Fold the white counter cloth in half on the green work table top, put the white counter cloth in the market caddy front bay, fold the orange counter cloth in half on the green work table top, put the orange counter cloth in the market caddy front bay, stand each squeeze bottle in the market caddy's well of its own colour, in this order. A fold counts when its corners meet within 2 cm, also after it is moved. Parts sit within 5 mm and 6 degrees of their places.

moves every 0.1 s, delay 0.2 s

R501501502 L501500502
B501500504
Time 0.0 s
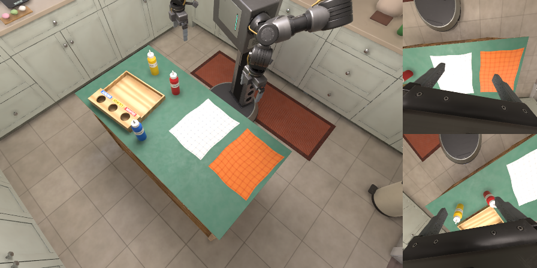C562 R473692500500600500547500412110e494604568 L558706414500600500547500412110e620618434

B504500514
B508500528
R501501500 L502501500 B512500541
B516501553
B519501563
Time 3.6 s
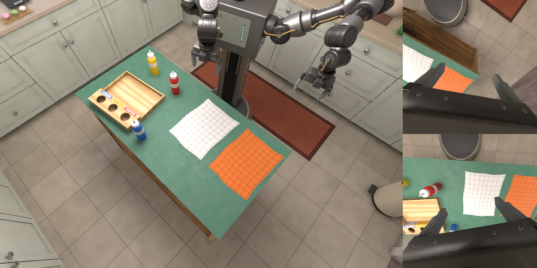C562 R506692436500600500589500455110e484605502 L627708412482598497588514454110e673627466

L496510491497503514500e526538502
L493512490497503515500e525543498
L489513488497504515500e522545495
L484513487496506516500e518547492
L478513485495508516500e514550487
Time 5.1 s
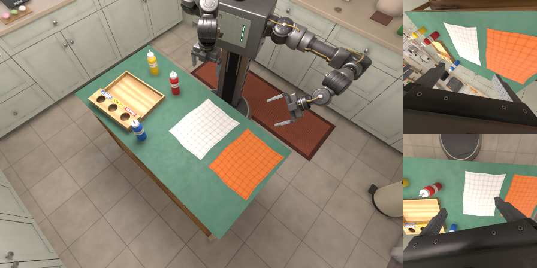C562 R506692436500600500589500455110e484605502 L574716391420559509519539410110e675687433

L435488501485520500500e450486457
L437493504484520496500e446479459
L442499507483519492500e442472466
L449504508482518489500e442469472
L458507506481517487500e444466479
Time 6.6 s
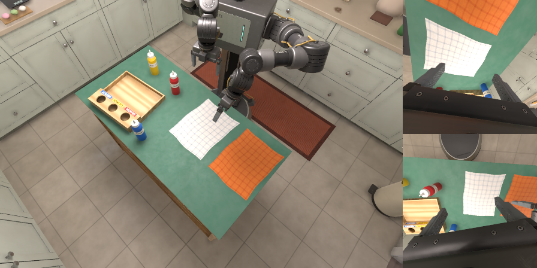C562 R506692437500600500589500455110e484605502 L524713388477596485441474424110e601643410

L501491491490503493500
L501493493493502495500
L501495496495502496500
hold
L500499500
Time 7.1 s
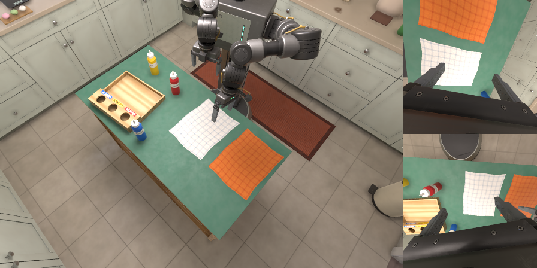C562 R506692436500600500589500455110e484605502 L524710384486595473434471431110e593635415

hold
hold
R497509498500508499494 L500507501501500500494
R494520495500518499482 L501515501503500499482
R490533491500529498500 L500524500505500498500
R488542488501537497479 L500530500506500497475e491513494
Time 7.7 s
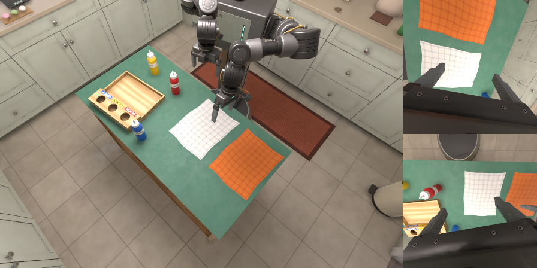C562 R505696436501600500583499444099e482607499 L525712384487596474433472431104e593637414

R486548486501542496500e467533469 L500535501506500496500
R486550486500544496486e464538469 L500536502506500496486
R485550487500545497500e467540472 L501536503507500497500
R485550487500545497495e472540475 L501536503507499497495
R486549486500545497500e476540478 L501536502507499497500
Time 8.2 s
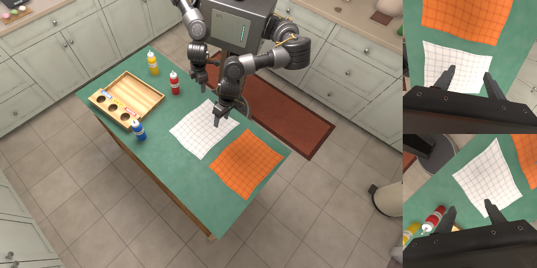C562 R498721429507600499522497403065e466624484 L525730385493599485432484428065e587646410

R486549487500544497500 L501535502507500497500
R486547488500542497500 L501533502506500497500
R487542489500538497500 L501530502505500497500
R490533491500530498500 L501523502504500498500
R493523494500522499500 L501516502503500499500
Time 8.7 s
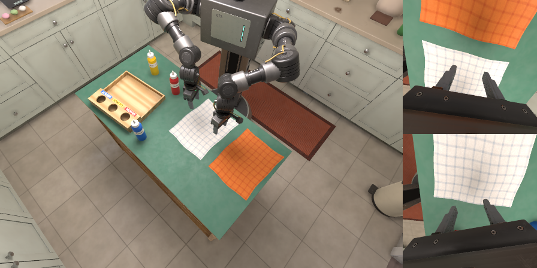C562 R490748421509599493443500418060e455646474 L525749386499600498432498427061e581658407

R497511497500511499500 L501508501502500499500
R500503499
R500500500500500500500
hold
R500501501 L499501500
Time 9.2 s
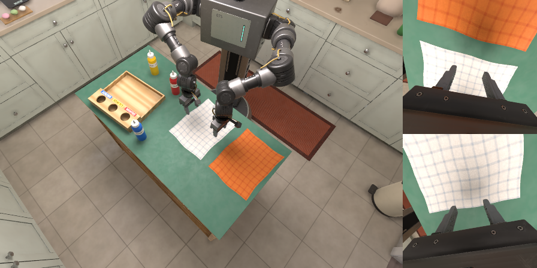C562 R489752420509599492432500427060e453652472 L525752386500600500432500427061e580661406

R500509503499501500500 L498510502500501500500
R499520506499502501500 L496521504500502500500
R498529506 L495529505500502500500
R498532505500501500500 L496533503499502500500
R499531503 L498532502
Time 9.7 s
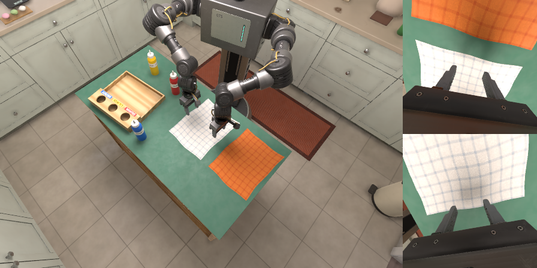C562 R488760422508599491430499428060e451656471 L524760388500600500431500428061e578666406

R499526501e496525495 L499526501
R500520501e497521496 L500520500
R500514501500500500493e498514498 L500514500500500500493
R500507500 L500507500
R499506499500500500490 L500507500500500500490
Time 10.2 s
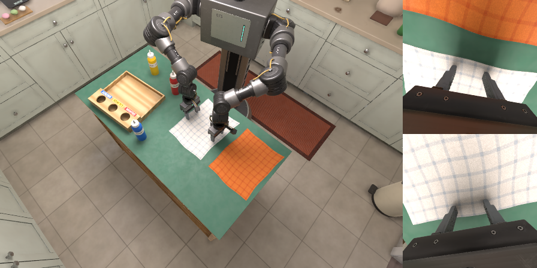C562 R488772423509599491430500429058e450667469 L523772388500600500430500429061e575674405

R498506498500500501490 L499506499501500501490
R498505498500501501490 L499506498501500501490
R498505498500501500490 L499505498500500500490
R498504498500500500490 L499504498500500500490
R498505498500500500490 L499505498500500500490
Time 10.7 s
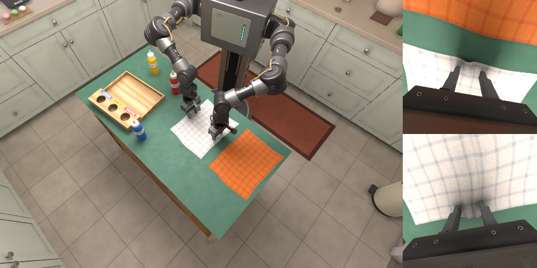C562 R488772423509599491429500429033e450667469 L524772388500600500430500429036e576675405

R498505499500500501490 L499505499500500500490
R499505499500500501490 L500505499500500500490
R499504499500500500490 L500504499501500500490
R498503499500500500490 L500503498501500500490
R498502499500500500492 L499502498500499500491
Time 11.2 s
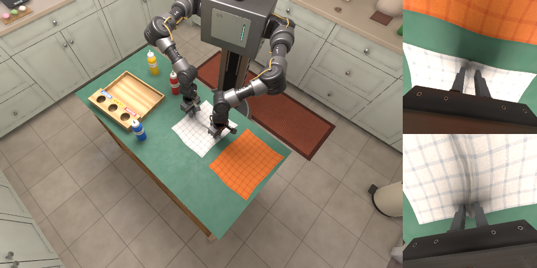C562 R488772423508599491430500429016e450667469 L523772388500600500429500429019e575675405

R499500499500500500494 L500500499500499500493
R500498500 L501498500500500500494
R500498501 L501497499
hold
L501499500
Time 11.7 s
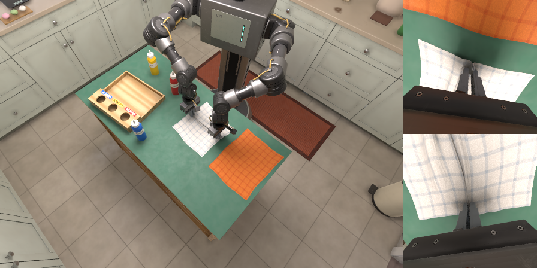C562 R488771423509599491430500429004e450667469 L523771388500600500430500429008e576674405

R499499500
R499498500 L500498500
R498489499499500501500 L499490499499500501500e501489501
R497478498499500502500 L498478497498500502500
R496465497498500503500 L497465496498500502500
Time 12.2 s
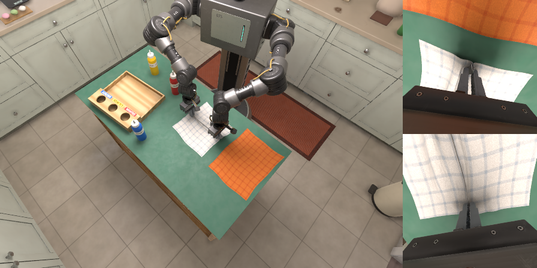C562 R488769422508599491430499429004e450665469 L523769388499600500430499429008e576672405

R496457496497500503500 L495457495497500503500
R495452495496500504500 L494452494496500504500
R493451494496500504500 L493450493496500504500
R492453492495500506500 L493452492495500505500
R491457491494500507500 L491457491494500506500
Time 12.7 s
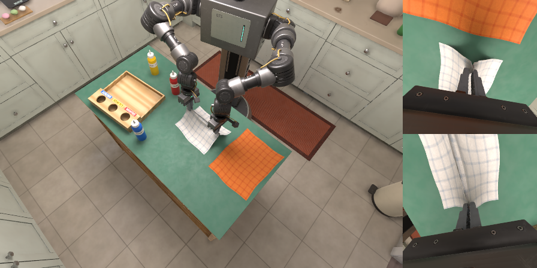C562 R485747420502599485430491429004e450649474 L520747385493600494430491429008e581658407

R493466493495500506500 L493467491494500505500
R495477495496500504500 L495478494495500504500e506485504
R499496500498500503500 L500496500497500503500
R505512506499500502500e504502497 L506511506
R512524512e504508494 L513524512
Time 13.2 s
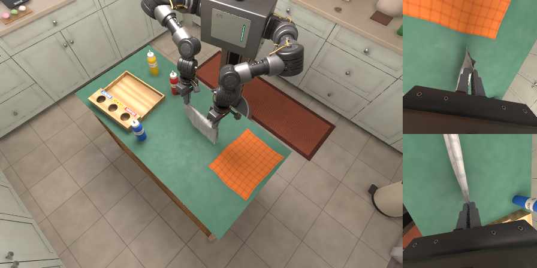C562 R482732417494597476431479431004e453639478 L517732382485598485431479431008e585650409

R517529516e503512492 L517530515
R519531520501500499500e502515491 L520532519500500499500
R521531522501500498500 L522532521501500498500
R520531522502500498500 L521531522502500498500
R521532522503500498500 L521532522503500498500
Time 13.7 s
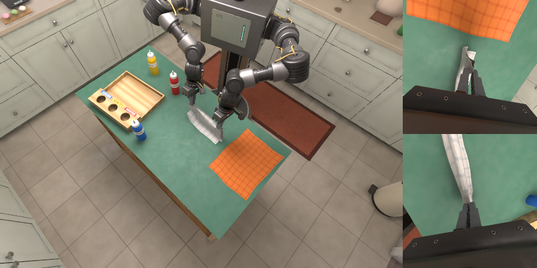C562 R491747425494597477431479431004e455645474 L526747390485598485431479431008e593657405

R521531521503500498500 L522530521503500497500
R521529521503500497500 L522529521503500496500
R520527522504500496500 L521528521503500496500e503514497
R519526522504500496500 L520526521504500496500e504513497
R519522520503500497500 L520521520503500497500e505511498
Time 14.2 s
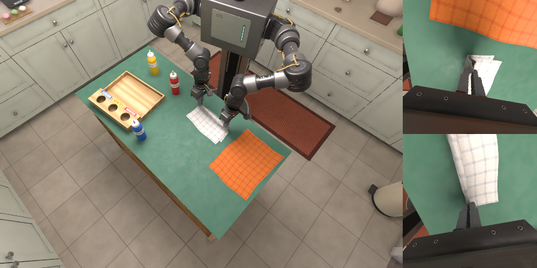C562 R502762436499598482430487430004e458657469 L537763402490599491430486430008e597666402

R519516519502500498500 L520516519503500497500
R516510516502500498500 L517511516
R513506514502500499513 L513507513501500499509
R507502508 L507502508
R504499504500500500527 L503498504500500499526
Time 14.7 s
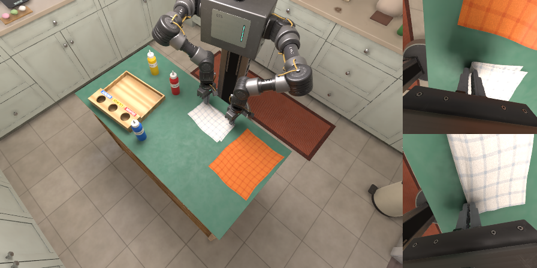C562 R511771446503599486430492429014e461663466 L546771411494600495430492429010e601671401

R502497501 L501497501
R501495501 L501496501
R500488501e501488503 L501489501
R501481501e502480505 L501480501
R501475502501500504500e510476504 L501473501499500501500
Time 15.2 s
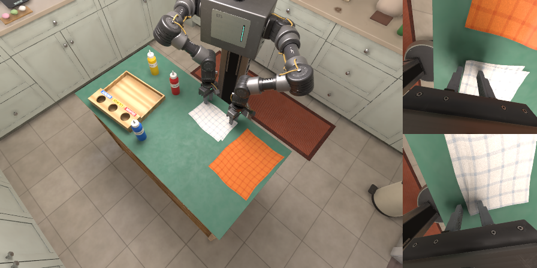C562 R512767447503599486430492429034e462661466 L547767412495600495430493429034e602669402

R501471503503500507500e518474504 L501471501498500502500
R501475502504501508500e521477503 L502476500498500503500
R500482501503501508500 L502482500498500502500
R500491501 L501490500
hold
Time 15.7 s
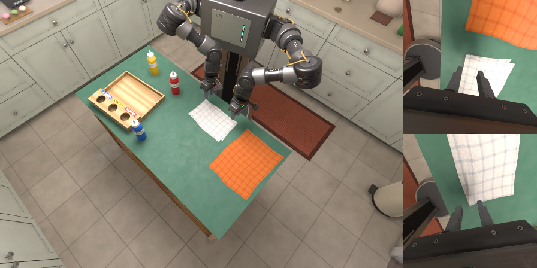C562 R512755448491599490430487429034e470649468 L548755412491599491430488429034e606660404

R499500500 L499499500500500500500
hold
R499501499501500500492 L500501499500500501492
R493503493500500501500 L498504497
R485506485499500501481 L494507495499500501484
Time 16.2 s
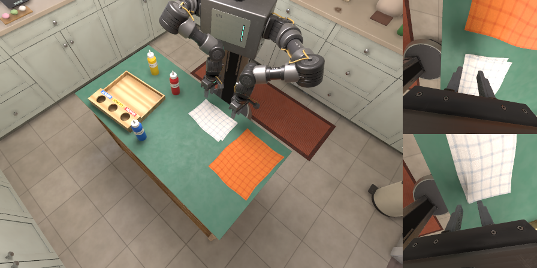C562 R512755447491599491430487429034e471649468 L548755412491599491430487429031e607659404

R478509479499500501500 L490509493
R474511475499500501491 L489511491498500501492
R473512474499500502500 L489511490498499502500
R475512475498500502495 L491512491498499502495
R481514481 L493514493
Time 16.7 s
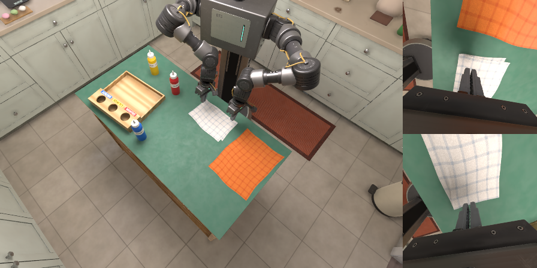C562 R501760437489599490431485430005e466653467 L543760408489599489431484429003e604664403

R487516488499500501500 L495516496499500501500
R493517494 L497517498
R498517498 L499517500
R501515500 L501516500
R501513501 L501513501e498507499
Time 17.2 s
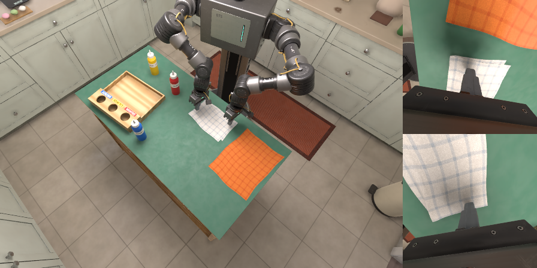C562 R495768430487599488431483430000e464660465 L541768406488598488431483429000e601670401

R501507499e497512498 L503507501
R502503497e496509499 L505502502
R502502496e499506499 L506502503
R503500495500500500510 L507500503501500500510
R503492497500500500507 L505491502501500500507
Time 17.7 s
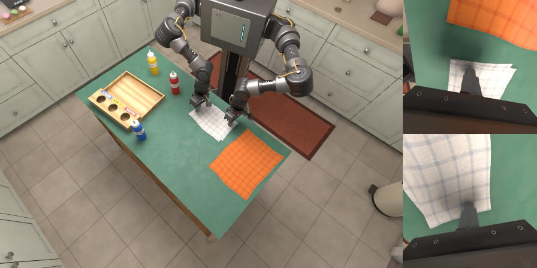C562 R495771430487598488431483430000e464665464 L543771407487598487431482430000e602672401

R503482499500500500511 L503481501500500500513
R504474505 L501474502
R508472511500500499514 L502472504501500499517
R515478519501500498500 L503478506
R521485525502500499512 L504485507502500498512
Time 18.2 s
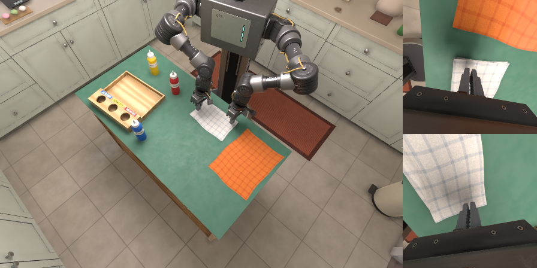C562 R498762431488599488431483430017e464658466 L544762408488599488431483429017e605666402

R524489527502500499500 L506490507502500498500
R524490528502500498504 L506491507502500498505
R519492524 L504492506
R515494519501500499500 L502493505501500499500
R508497510 L501496503
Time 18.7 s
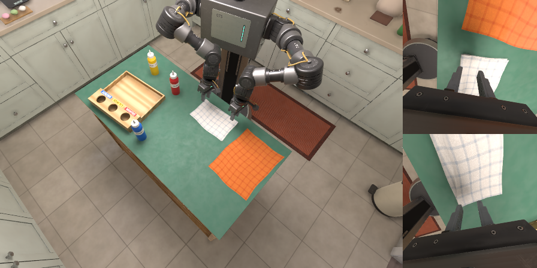C562 R509756444490599491431487429033e467653467 L547756411490599491431487429034e606661403

R503499503 L501499501e500496501
Le499496501
R500500500
hold
R500502501501500499500 L500501501
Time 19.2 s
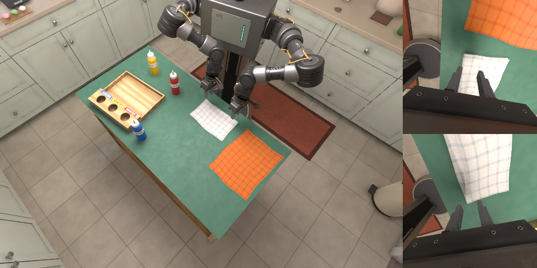C562 R511755447491599491431487429033e468652467 L547755412491599491431488429034e606659404

R501509501503498497500 L501509503503499497500
R501518501505497495500e493515497 L501518504505498494500
R500525501505497495500 L501525504505497494500
R500527501504498496500 L501527504505498496500
R501524501502499497500 L501525502503499498500
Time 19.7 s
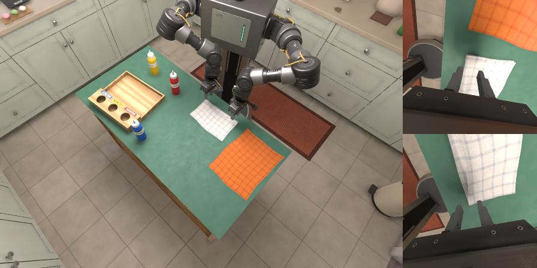C562 R511763447497600498433496426033e465658466 L548763413498600498433497426034e602663403

R501521501 L501521501
R500517501500500500500 L501517501
R499513500500500500507 L500512500500500500503
R499506499 L499506499
R498502498500500500513 L499502500500500500505
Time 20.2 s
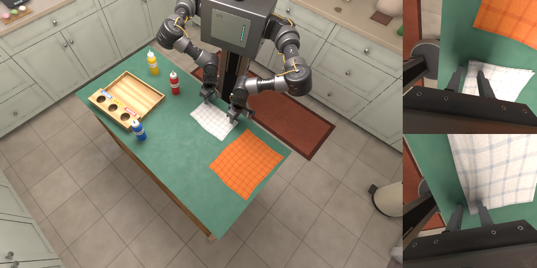C562 R512772448499600499433499426033e465667464 L548772414499600499433499426034e600671401

R497503497 L499502499
R496503496 L498502498500500500500
R497503496 L498503498
R498504497500500500494 L498504498499500501494
R497505497 L498504498
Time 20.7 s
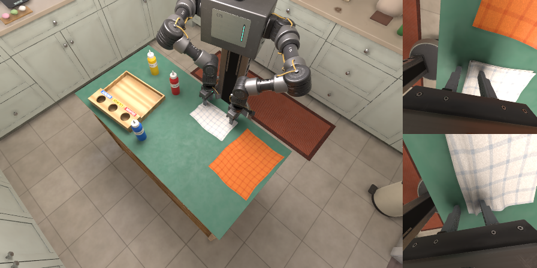C562 R511772447499600499433498426045e464667464 L548772414499600499433498426038e599672401

R496505495499500501483 L497504496500500501486
R496504496 L497504496
R497504497500500500490 L497504496500500500490
R495504495500500500490 L496504495499500501500
R494504494500500500490 L495504494499500501491
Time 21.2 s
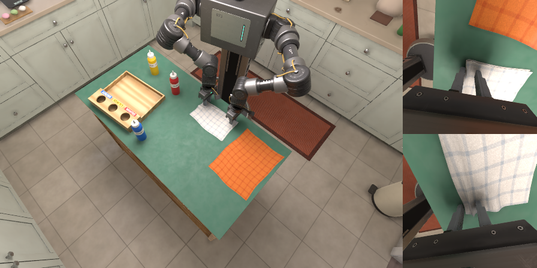C562 R509772445497600497433496426021e465667464 L546772412498600497433496426017e599672401

R493505492499500501490 L494504493499500501500
R492505492498500502493 L494504492499500501495
R491504492499500502493 L495503492499500501495
R492503494500500501500 L496503492
R494501495 L498501494
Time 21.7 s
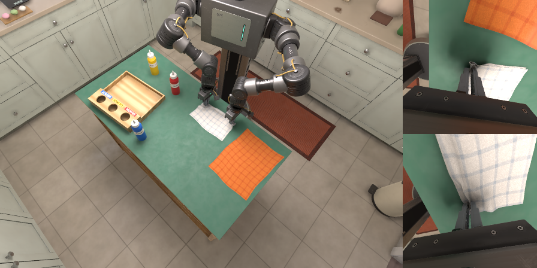C562 R508772443496600495433494426006e464666464 L544771411496600495433494426004e598672401

R495498497 L499498494
R497498499500500501495 L500498496
hold
hold
hold
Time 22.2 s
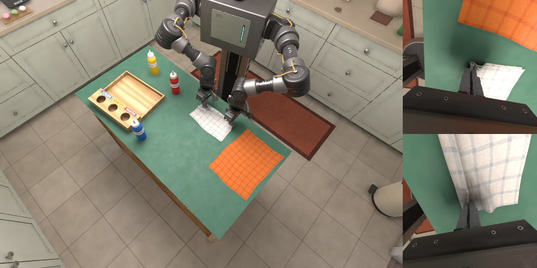C562 R506771442495600496433493426002e464666464 L544771409496600495433494426003e598671401

hold
hold
hold
R500488499496500503500 L499489499497500503500e506490501
R499476499493500506500 L498476498493500506500e513481502
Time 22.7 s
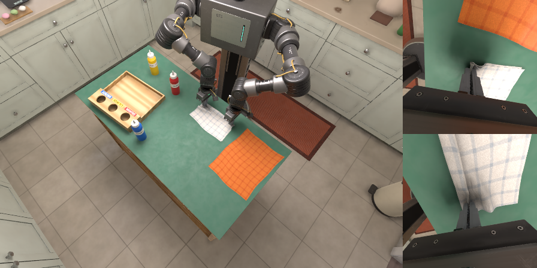C562 R506771442495600495433493426002e464666464 L544771409496600495433493426003e599671401

R499465499491500508500 L498465498491500508500e516476504
R498460498491500509500 L497459497490500509500e516474506
R497457496492500508500 L495457495492500508500e516472507
R494457494494500506500 L493457494494500506500
R493456492495500504500e505464516 L492456492495500504500
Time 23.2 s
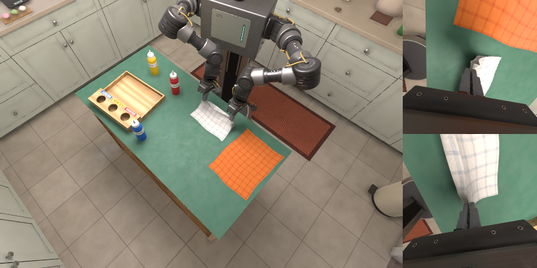C562 R505753441482597481436474428002e471650467 L542753407482597481435474429003e606659404

R492456491496500503500 L492456492496500503500
R492455492496500503500 L492455492497500503500
R491457491496500503500 L491457491497499503500
R484465483496497504500 L486464488496497503500
R475475475495494504500 L479475485496494502500e484482507
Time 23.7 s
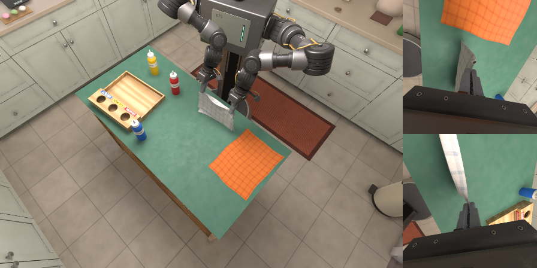C562 R501728435476593472438463430002e471633476 L538728402476593473438464430003e611646409

R467483468493492503500 L473483482496491502500
R463488465492490503500 L470488480495490502500
R462490465492490503500 L470489481495490502500
R464489465492490503500e475502508 L472489481496490502500
R466489465492490503500e476502508 L473489481496490502500
